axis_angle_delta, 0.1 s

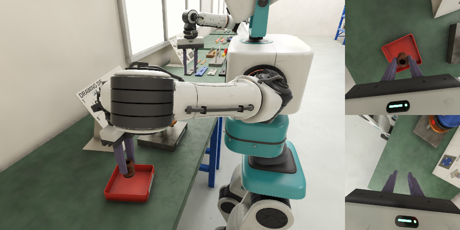R 352 -342 1074, 0 0 -100, 95 31 0, 38. L 429 259 932, 0 0 -100, -7 -100 0, 38. Base. Camera 112 724 1394, 28 -84 -47, -96 -29 -5

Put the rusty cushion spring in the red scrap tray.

right position: 0.0 0.0 0.0
left position: 0.0 -0.1 -0.9; gripper: 2.8
base: 0.0 0.0 0.0
